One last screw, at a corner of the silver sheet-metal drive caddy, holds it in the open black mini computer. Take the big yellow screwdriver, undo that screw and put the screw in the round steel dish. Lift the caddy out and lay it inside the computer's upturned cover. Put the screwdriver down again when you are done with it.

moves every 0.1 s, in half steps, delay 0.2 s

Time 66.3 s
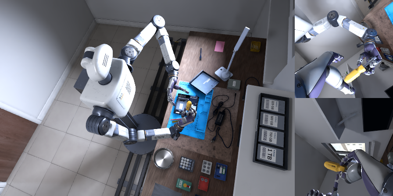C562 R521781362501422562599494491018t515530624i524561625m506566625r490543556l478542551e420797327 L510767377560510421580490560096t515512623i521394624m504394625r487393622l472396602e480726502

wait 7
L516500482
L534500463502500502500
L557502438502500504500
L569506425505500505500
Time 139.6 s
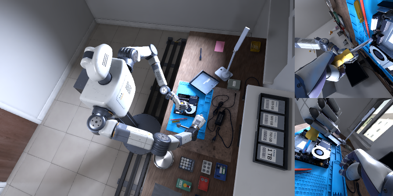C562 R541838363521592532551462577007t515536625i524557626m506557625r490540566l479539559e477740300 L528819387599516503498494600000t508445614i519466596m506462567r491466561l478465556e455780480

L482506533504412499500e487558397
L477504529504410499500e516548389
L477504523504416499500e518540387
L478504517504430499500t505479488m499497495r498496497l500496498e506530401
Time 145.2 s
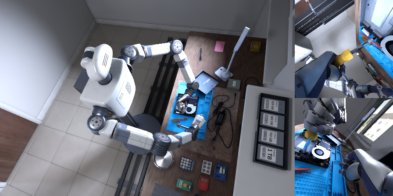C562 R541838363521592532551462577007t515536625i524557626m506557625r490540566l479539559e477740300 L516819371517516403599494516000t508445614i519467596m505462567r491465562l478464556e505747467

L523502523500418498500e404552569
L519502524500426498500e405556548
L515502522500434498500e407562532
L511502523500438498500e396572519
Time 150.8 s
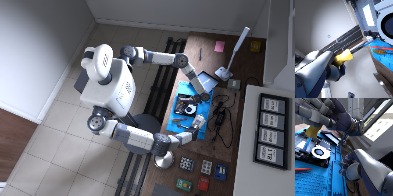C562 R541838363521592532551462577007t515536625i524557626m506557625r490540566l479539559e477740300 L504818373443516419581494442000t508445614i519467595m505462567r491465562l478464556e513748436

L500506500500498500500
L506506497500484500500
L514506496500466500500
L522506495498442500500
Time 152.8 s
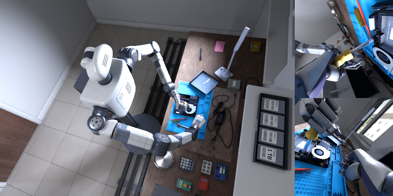C562 R541838363521592532551462577007t515536625i524557626m506557625r490540566l479539559e477740300 L527819382596516477525495597000t508445614i519467595m505462567r491465562l478464556e456776485

L496506533502418500500
L488506534502412500500e463560412
L484506532502410500500e511548408
L479506529504412499500e538538402
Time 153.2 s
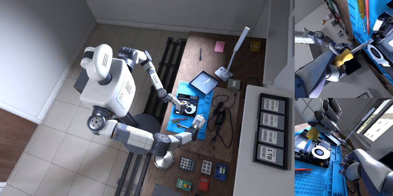C562 R541838363521592532551462577007t515536625i524557626m506557625r490540566l479539559e477740300 L527819389597516519482495598000t508445614i519467595m505462567r491465562l478464556e445785476

L477506527504414499500e531536391
L476506521504424499500e513532398
L477506513504442499500e501524415
L485506508504464499500
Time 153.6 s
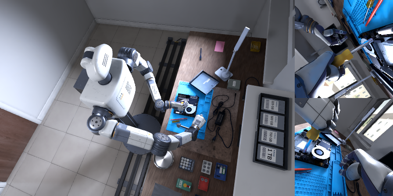C562 R541838363521592532551462577007t515536625i524557626m506557625r490540566l479539559e477740300 L522819397565517574426495567000t508445614i519467595m505462567r491465562l478464556e449795453

L493506505
hold
hold
hold
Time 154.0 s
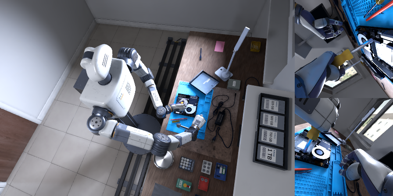C562 R541838363521592532551462577007t515536625i524557626m506557625r490540566l479539559e477740300 L519819399548516586413495549000t508445614i519467595m505462567r491465562l478464556e449796446

L498496500e521494505
L500490500504504501500e536490516
L510486499504520499500e537482540
L517490494502542500500e529476567
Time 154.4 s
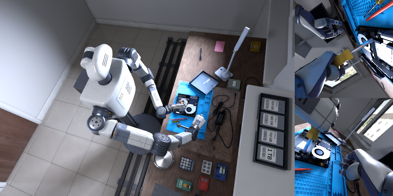C562 R541838363521592532551462577007t515536625i524557626m506557625r490540566l479539559e477740300 L519819399548516586413495549000t508445614i519467595m505462567r491465562l478464556e450796446

L522494485500570500500e533458603
L525498475500592500500e547434629
L522500469500604500500
L518502464500606500500
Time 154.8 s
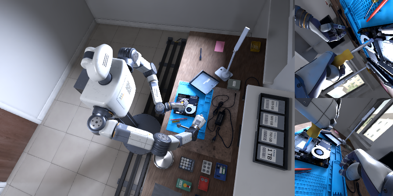C562 R541838363521592532551462577007t515536625i524557626m506557625r490540566l479539559e477740300 L523817396574515566434494575000t508445614i519467595m505462567r491465562l478464556e459788465

L511500460498608502500
L505498459498606502500
L496500466500592502500e561412549
L493504475502578502500e571422521
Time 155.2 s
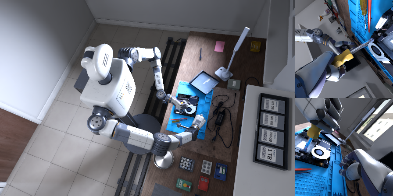C562 R541838363521592532551462577007t515536625i524557626m506557625r490540566l479539559e477740300 L527817387598514510490494599000t508445614i519467595m505462567r491465562l478464556e468774481

L493502477502568502500e579428500
L493502477502568502500e583430484
L489500477500570502500e589430467
L485502478500572502500e592432450
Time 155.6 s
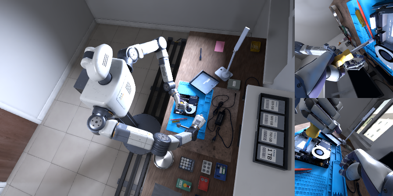C562 R541838363521592532551462577007t515536625i524557626m506557625r490540566l479539559e477740300 L526817379587515452549494587000t508445614i519467595m505462567r491465562l478464556e485755486

L479500476500582502500e598436427
L471500475500596502500e596448401
L465500482502606502500e581466391
L462502489504608501500e564490381
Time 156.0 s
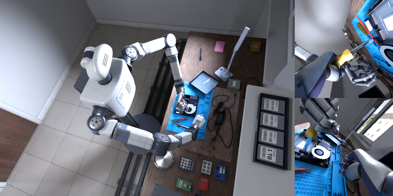C562 R541838363521592532551462577007t515536625i524557626m506557625r490540566l479539559e477740300 L521817373552514416585494552000t508445614i519467595m505462567r491465562l478464556e502743474

L459502495504608499500e543514380
L458500501502608500500
L464500505502594502500e519528377
L474498505502574502500e507526398
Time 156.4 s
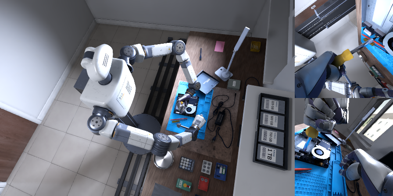C562 R541838363521592532551462577007t515536625i524557626m506557625r490540566l479539559e477740300 L511818371484515402598493483000t508445614i519467595m505462567r491465562l478464556e512744451

L484498504502546502500
L492498501500522500500
hold
hold
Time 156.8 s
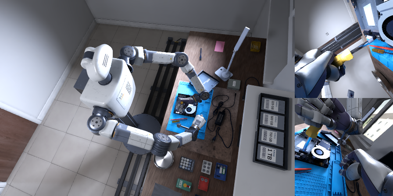C562 R541838363521592532551462577007t515536625i524557626m506557625r490540566l479539559e477740300 L505818373444516419582495443000t508445614i519467595m505462567r491465562l478464556e513748437

hold
L500500500
L500502500
L500506502
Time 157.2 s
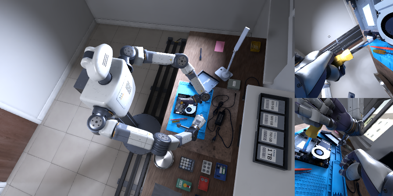C562 R541838363521592532551462577007t515536625i524557626m506557625r490540566l479539559e477740300 L504818373443515419581494442000t508445614i519467595m505462567r491465562l478464556e513748436

L500508500
L500508500
L500506500502498500500
L506504497502484500500
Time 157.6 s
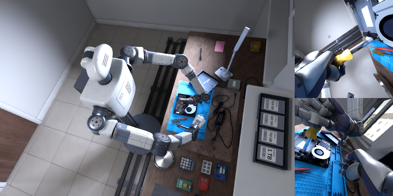C562 R541838363521592532551462577007t515536625i524557626m506557625r490540566l479539559e477740300 L504819373443515419581494442000t508445614i519467595m505462567r491465562l478464556e512749436

L511502495500466500500
L520502496500442500500
L528502496500424500500
L532502498498414500500e469492623
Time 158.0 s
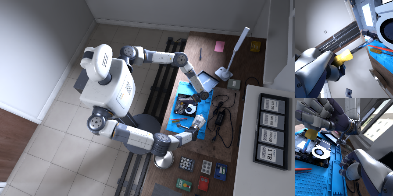C562 R541838363521592532551462577007t515536625i524557626m506557625r490540566l479539559e477740300 L506819372455516412589494454000t508445614i519467595m505462567r491465562l478464556e512749440

L534502502498412500500
L533502506500412500500
L534502510500412498500
L530500516498412498500
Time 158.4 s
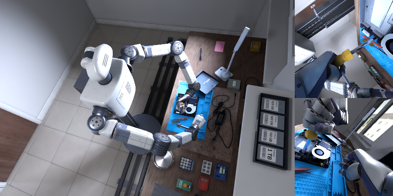C562 R541838363521592532551462577007t515536625i524557626m506557625r490540566l479539559e477741300 L515819371510516402599494509000t508445614i519467595m505462567r491465562l478464556e507747462

L529500521498412498500
L523502523500420500500e406548566
L519502524500426500500e407554546
L515502524500432498500e407558532
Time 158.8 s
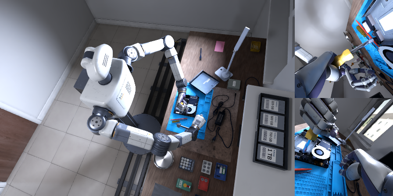C562 R541838363521592532551462577007t515536625i524557626m506557625r490540566l479539559e477740300 L523819374563515424578494563000t508445614i519467595m505462567r491465562l478464556e492752481

L509502523500438498500e396572519
L507502521502440500500e377584503
L505500524500440500500e369588486
L504500528500436498500e381578471
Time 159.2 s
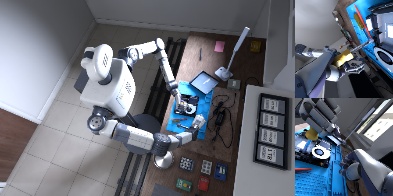C562 R541838363521592532551462577007t515536625i524557626m506557625r490540566l479539559e477740300 L527819380591516462539494592000t508445614i519467595m505462567r491465562l478464556e468768488

L502500530500432498500e406568457
L500502530502424500500
L496502531502418500500
L490502532502414502500e467560413
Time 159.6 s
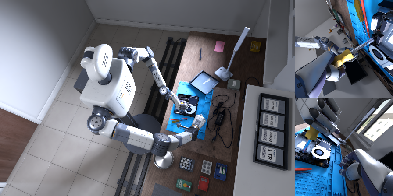C562 R541838363521592532551462577007t515536625i524557626m506557625r490540566l479539559e477740300 L528819387599515506495495600000t508445614i519467595m505462567r491465562l478464556e449782480

L484502532502412500500e515546411
L481502529502412500500e542538404
L477502525502414500500e533536393
L476502519502426500500e515530399
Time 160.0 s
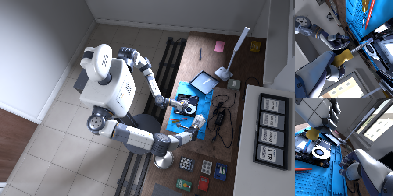C562 R541838363521592532551462577007t515536625i524557626m506557625r490540566l479539559e477740300 L525819395583515553447494585000t508445614i519467595m505462567r491465562l478464556e446790468

L479500513502442500500e502522417
L487500508502466500500
L495502505502484500500
hold
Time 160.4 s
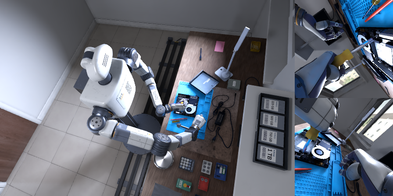C562 R541838363521592532551462577007t515536625i524557626m506557625r490540566l479539559e477740300 L519819399549516586414494551000t508445614i519467595m505462567r491465562l478464556e449796447

hold
hold
L502492502e521494507
L504486501502504500500e536490518
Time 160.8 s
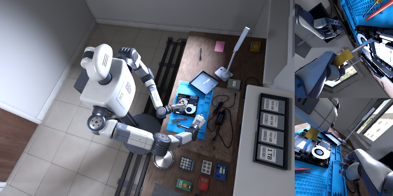C562 R541838363521592532551462577007t515536625i524557626m506557625r490540566l479539559e477740300 L519819399547516587413495549000t508445614i519467595m505462567r491465562l478464556e449796446

L510484499502522500500e538484542
L515490492502544500500e529476567
L522494483500570500500e533456603
L525498475500592500500
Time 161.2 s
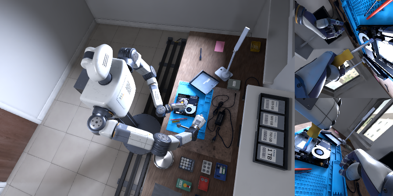C562 R541838363521592532551462577007t515536625i524557626m506557625r490540566l479539559e477740300 L521817398559515579420494560000t508445614i519467595m505462567r491465562l478464556e455793453

L522500469500604500500
L518500465500606502500
L511498460498606502500
L505498459498604502500
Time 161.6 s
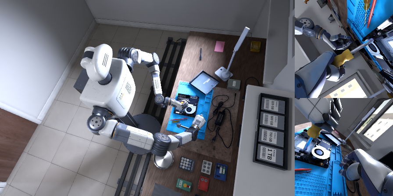C562 R541838363521592532551462577007t515536625i524557626m506557625r490540566l479539559e477740300 L526817392592514536465494593000t508445614i519467595m505462567r491465562l478464556e462783472

L497502464500594502500e558414547
L493504473502578502500e571422521
L493502477500568502500e579428500
L493500479500568502500e585428485
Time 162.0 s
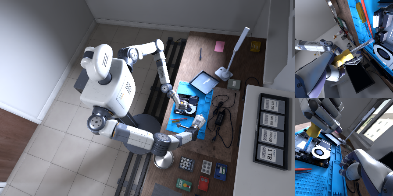C562 R541838363521592532551462577007t515536625i524557626m506557625r490540566l479539559e477740300 L527817382595514472529494596000t508445614i519467595m505462567r491465562l478464556e473765487

L489502477502570502500e587430469
L485502478502572502500e590434450
L479500476500582502500e596436427
L471500477500594502500e596446401
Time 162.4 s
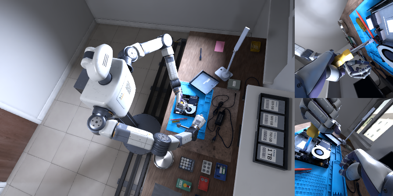C562 R541838363521592532551462577007t515536625i524557626m506557625r490540566l479539559e477740300 L523817376569515429572493569000t508445614i519467595m505462567r491465562l478464556e493748482

L465500482502606502500e583466389
L462502487504610501500e563494379
L461502495504610501500e545516375
L458502501502608500500e533524365
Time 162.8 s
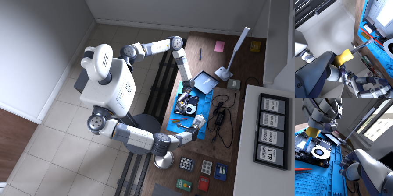C562 R541838363521592532551462577007t515536625i524557626m506557625r490540566l479539559e477740300 L515817371511515402599494510000t508445614i519467595m505462567r491465562l478464556e509742463

L464500505502594500500e519526379
L472498505502574500500e510524400
L484498504502546502500e502518437
hold
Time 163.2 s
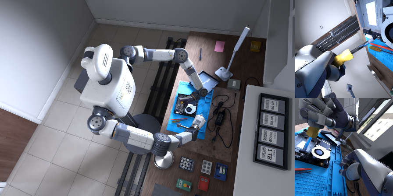C562 R541838363521592532551462577007t515536625i524557626m506557625r490540566l479539559e477740300 L506818373455516412589494454000t508445614i519467595m505462567r491465562l478464556e513745445

L496500501500506500500
hold
hold
L500502498
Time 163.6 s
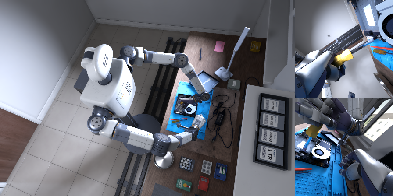C562 R541838363521592532551462577007t515536625i524557626m506557625r490540566l479539559e477740300 L504818374443515419581494442000t508445614i519467595m505462567r491465562l478464556e513748437

L502504498
L500506498
L500508498
L500508500
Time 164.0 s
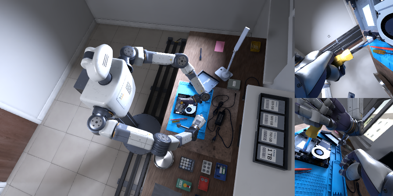C562 R541838363521592532551462577007t515536625i524557626m506557625r490540566l479539559e477740300 L504818373443515419581494442000t508445614i519467595m505462567r491465562l478464556e513748437

L502508500502498500500
L506504497502484500500
L511502495500466500500
L522502495500442500500
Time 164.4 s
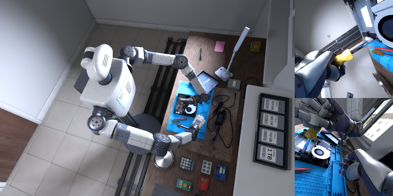C562 R541838363521592532551462577007t515536625i524557626m506557625r490540566l479539559e477740300 L505819373446516417583495445000t508445614i519467595m505462567r491465562l478464556e512749437

L528502495500424500500
L532502498498414500500e467490623
L532502502498414498500
L533502508500412498500
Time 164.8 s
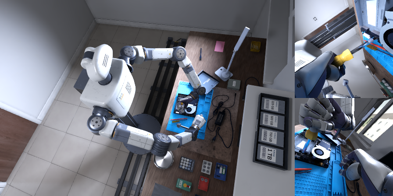C562 R541838363521592532551462577007t515536625i524557626m506557625r490540566l479539559e477740300 L510820370481516403598495480000t508445614i519467595m505462567r491465562l478464556e511748451

L534502510500412500500
L532502516498412500500
L529500521498412498500
L523500525500420498500e406550566
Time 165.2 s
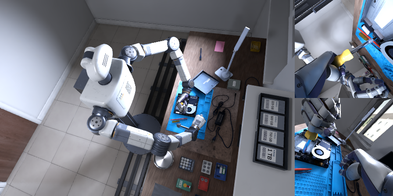C562 R541838363521592532551462577007t515536625i524557626m506557625r490540566l479539559e477740300 L520819372545516412589494544000t508445614i519467595m505462567r491465562l478464556e497750477

L519502524500426498500e407554548
L515502522500432498500e407560530
L509502521500436500500e391574518
L507502523500440500500e375584504
